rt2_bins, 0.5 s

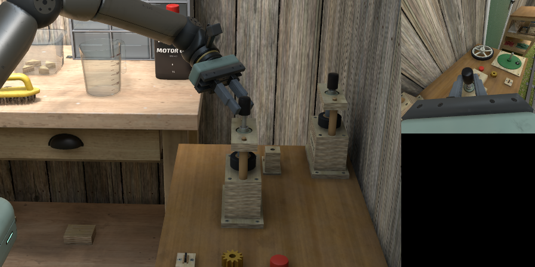R 616 268 245, 54 -67 -50, -78 -63 0, 24. Camera 578 -954 748, -4 91 -42, 100 4 -1

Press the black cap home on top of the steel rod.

0 128 128 109 128 128 128 227
